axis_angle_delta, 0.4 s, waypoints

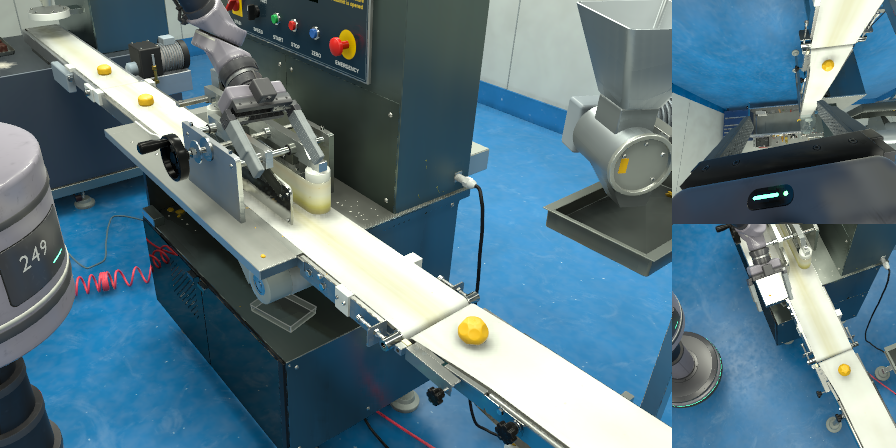R 485 221 577, 56 -58 -59, 65 75 -11, 110. Camera 700 -698 1025, -12 85 -52, 99 15 0

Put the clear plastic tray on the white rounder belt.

position: 0.0 0.0 -3.6
